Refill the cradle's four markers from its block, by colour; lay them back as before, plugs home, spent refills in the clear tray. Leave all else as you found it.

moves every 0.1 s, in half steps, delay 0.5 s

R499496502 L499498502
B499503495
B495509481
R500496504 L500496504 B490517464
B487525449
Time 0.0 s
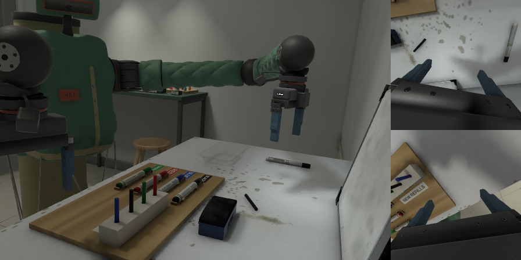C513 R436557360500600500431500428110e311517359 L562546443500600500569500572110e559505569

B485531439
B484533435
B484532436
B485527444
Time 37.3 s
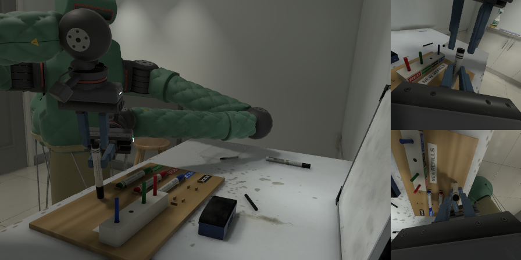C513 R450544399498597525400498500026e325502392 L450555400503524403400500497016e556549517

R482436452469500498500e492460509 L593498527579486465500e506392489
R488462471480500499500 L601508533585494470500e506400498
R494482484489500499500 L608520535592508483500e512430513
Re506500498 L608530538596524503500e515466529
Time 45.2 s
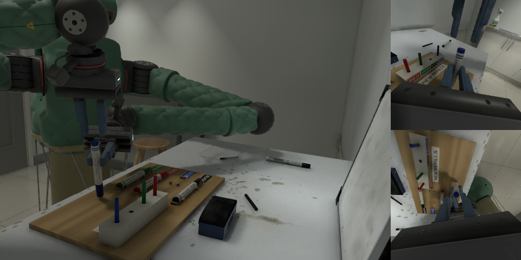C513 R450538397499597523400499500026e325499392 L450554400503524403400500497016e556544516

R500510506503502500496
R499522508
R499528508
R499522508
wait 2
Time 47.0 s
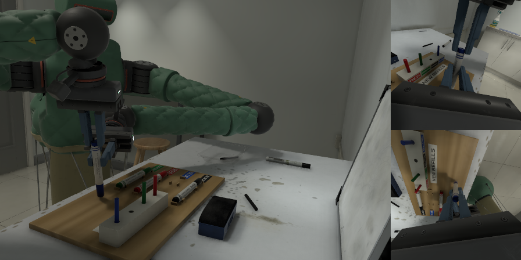C513 R450543398499597525400499501014e325503392 L450554400503524403400500497016e556544516

R510492454470518502500 L562476570540474534500
R511534453467520502500 L578486591551466543500
R509578465474516501500 L589494603559460549500
R504610480484510500500e509548492 L590500610562454552500
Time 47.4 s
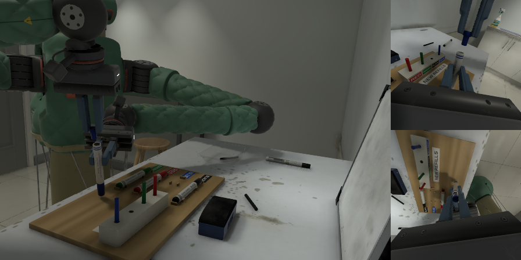C513 R450536396500597524400499501014e325498393 L450554400503525403400499496016e557543517

R501622492e506556492 L585502611559450549500
R499620499e509560492 L582502614555444544500
R499608501499500499500e507560493 L581502618553438539500
R497584503e504550496 L581504621553430533500
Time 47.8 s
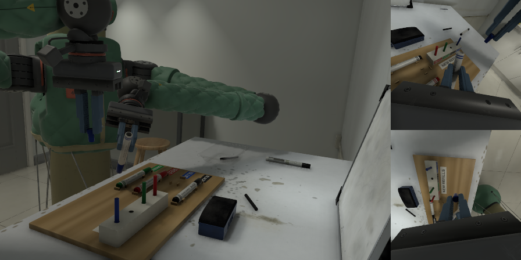C513 R452537387500600505401499514014e326493393 L464550416511555417407477472016e562536525

R497550503e509532498 L576506619551424527500e517486568
R499526501 L576506622551418524500
L573504625551414521500
L566512620546418531500
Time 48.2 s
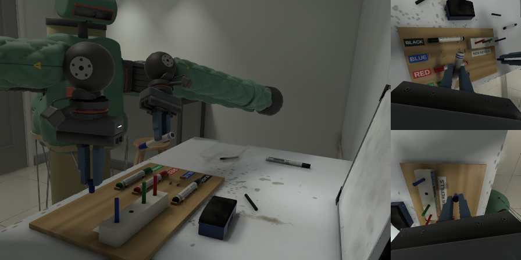C513 R453563385500600501401499517014e326503392 L483551439511587451435469430016e570531542

L559514606535430549500
L547516586519448566500
L536514565501464579500e489502678
L527510546485476583500e480494670
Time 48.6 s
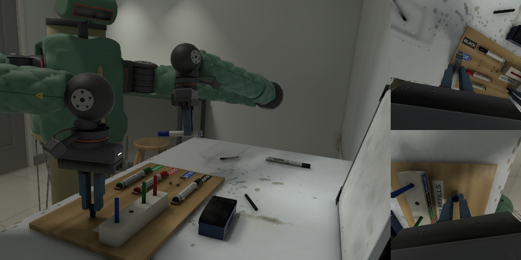C513 R453573385500600500401500517014e326509391 L499552464507599491488492401016e574527559

L520506528475486581500e476492639
L513504515472492571500
L511502506474496552500
R497498500 L505498503483498532500
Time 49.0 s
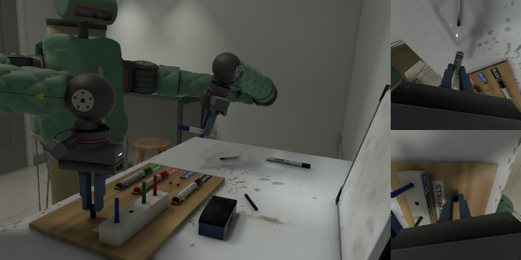C513 R453573385500600500401500517014e326509391 L510555485469595508530518406016e576528589

L501498501492500515500
hold
hold
hold
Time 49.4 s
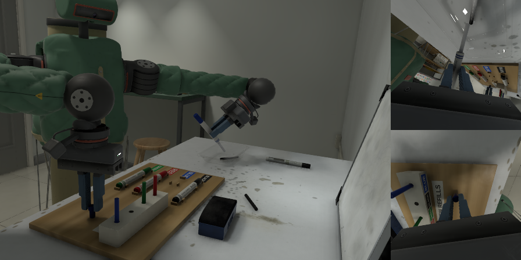C513 R453573385500600500401500517014e326509391 L515557490424564490528518406016e572526619

hold
hold
R497498500 L496496501
hold
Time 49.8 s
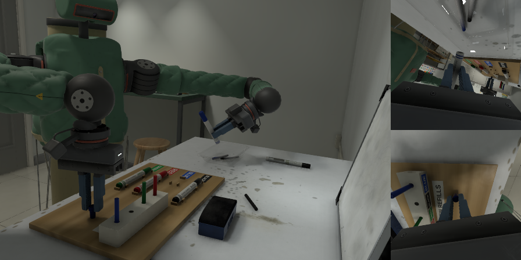C513 R453573385500600500401500517014e326509391 L515557491418555486526516405016e570525624

L496496501
hold
hold
R497496500500500500512 L494496500508500482500
L490496495518500466500
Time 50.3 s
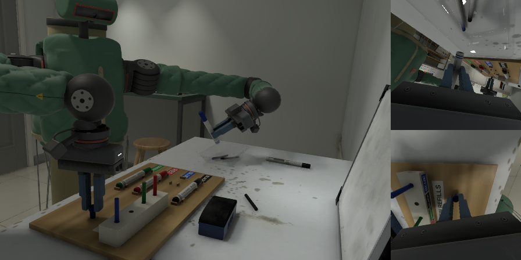C513 R453573385500600500401500517014e326509391 L515557491418555486526516405016e570525624

L485494489526504445500
L483490483528508429500
L475486472525514419500e526514343
L469482456516522413500e521504310
L459480432498538419500e509498299
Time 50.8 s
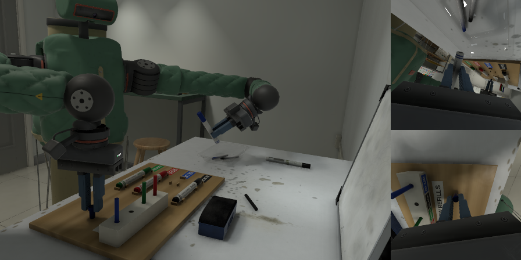C513 R452573385500600500401500517014e326509391 L514557490422562489528518405016e570525623

R497498503 L446478409480556429500e495500301
L434480393466570450500e486502333
R497492503 L428484382455582468500e483508379
R500474503 L426488381450586477500
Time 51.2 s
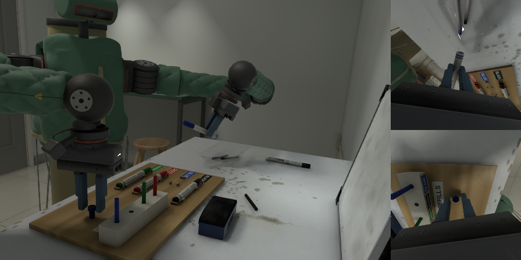C513 R452573384500600500401500517026e326509391 L511556486463592507531519407016e575528602

R500452503 L421490380449584478500
R500422500 L419492385449574473500
R503394495500498500500 L414492381447570467500
R523400477500490500500 L413494384446562460500
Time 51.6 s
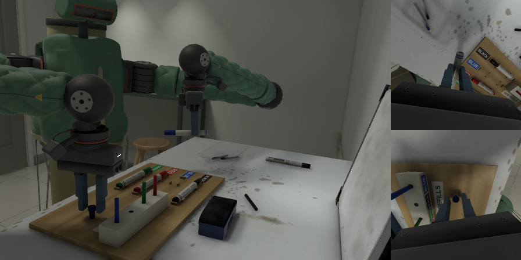C513 R452573385500600500401500517026e326509391 L501553469506600500501500400016e575527564

R544422456500482500500e561472502 L412494388443556454500e469524423
R565462437500476500500e582488502 L410496390439550450500
R571492429500474500500e595506501 L410498395439546450500
R554520447500478500500e575522500 L412504401441542451500
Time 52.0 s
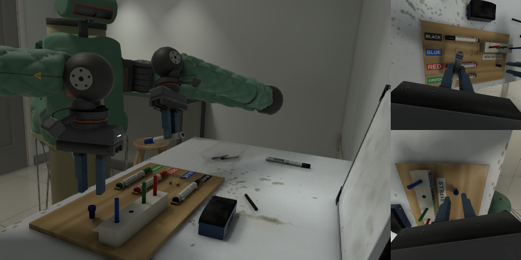C513 R453561384500600500401500517026e326505392 L483550440512588455438471427016e571530545

R527534473499488499500 L420512416447536456500
R506530492 L440522444464526468500
R500518500 L462526469477516480500
R499508501 L485520489
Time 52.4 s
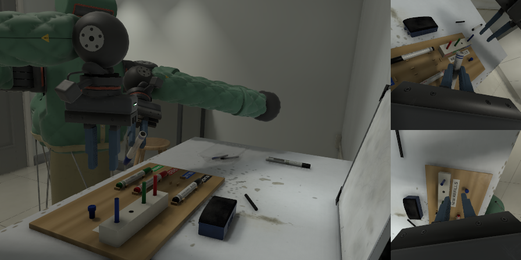C513 R463548374500600501400500503026e335498392 L465549417513558419408477469016e564534529

L497510497497502497500
hold
hold
hold
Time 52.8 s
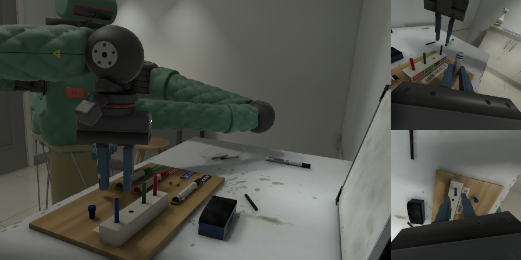C513 R469554368500600501400500495026e344501392 L451552402505528404400496494016e557542517

hold
hold
R500496503 L501496501
L503496503
hold
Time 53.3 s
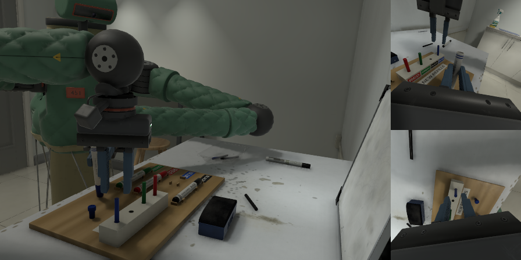C513 R469555368500600500400500495026e344502392 L449555400503524403400500497016e556545516

R500498503
hold
R500500503500500500490
R500510503500498500500
R500520503
R499526501
